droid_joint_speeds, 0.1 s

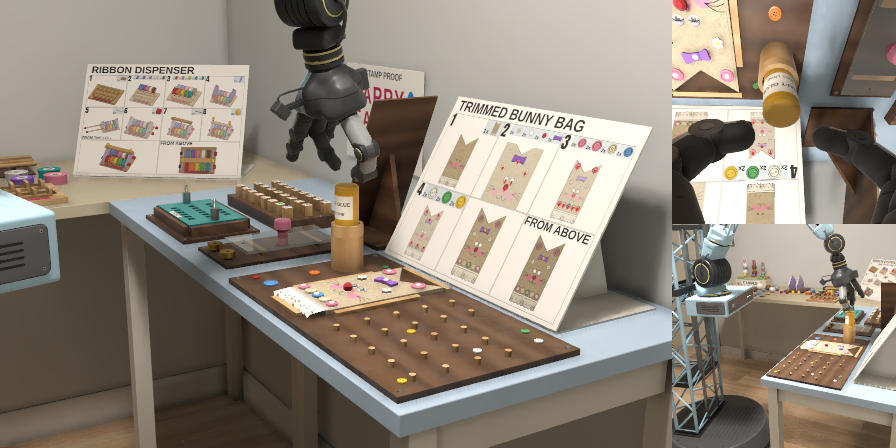R joints 18 24 20 117 -15 24 -67, 701 -7 156, 28 3 -96, 18 98 8, 49, tips 0 -37 158, 30 123 158, 0 35 160, -30 123 158. Torso joints 476. Base. Camera -202 -1001 426, 64 72 -26, 75 -66 0

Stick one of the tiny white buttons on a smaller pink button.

[0.29, -0.09, 0.09, 0.18, 0.07, -0.08, -0.24, 0.73, 0.000, 0.040, 0.000, 0.000, 0.000, 0.000, 0.000, -0.040, -0.010, 0.000, 0.000, 0.000, 0.000, 0.000, 0.000, 0.00]
